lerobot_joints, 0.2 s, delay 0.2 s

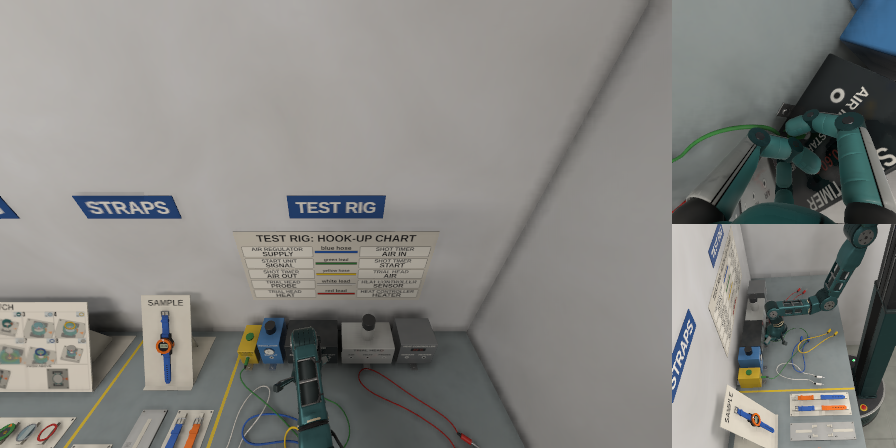R joints -13 14 84 4 -112 17, 492 84 833, 45 -3 -89, 89 -4 45, 20, tips 0 29 106, 10 6 134, -13 7 134. Torso joints 753. Base. Head 0 33. Camera 118 0 1668, 84 0 -55, 0 -100 0
{"j1.pos": -13.1, "j2.pos": 14.4, "j3.pos": 84.4, "j4.pos": 3.7, "j5.pos": -111.7, "j6.pos": 16.9, "grip.pos": 14, "thumb_x.pos": 0.0, "thumb_y.pos": 29.4, "thumb_z.pos": 105.6, "index_x.pos": 9.7, "index_y.pos": 5.6, "index_z.pos": 133.8, "middle_x.pos": -12.7, "middle_y.pos": 7.3, "middle_z.pos": 134.4, "t1.pos": 752.8, "forward.pos": 0.0, "left.pos": 0.0, "turn_left.pos": 0.0, "pan.pos": 0.0, "tilt.pos": 33.2}

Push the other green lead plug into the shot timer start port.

{"j1.pos": -12.8, "j2.pos": 15.9, "j3.pos": 82.2, "j4.pos": 3.6, "j5.pos": -110.6, "j6.pos": 16.6, "grip.pos": 4, "thumb_x.pos": 0.0, "thumb_y.pos": 29.3, "thumb_z.pos": 106.4, "index_x.pos": -4.9, "index_y.pos": -2.6, "index_z.pos": 119.2, "middle_x.pos": 0.4, "middle_y.pos": -0.1, "middle_z.pos": 125.3, "t1.pos": 753.0, "forward.pos": 0.0, "left.pos": 0.0, "turn_left.pos": 0.0, "pan.pos": -0.1, "tilt.pos": 33.2}
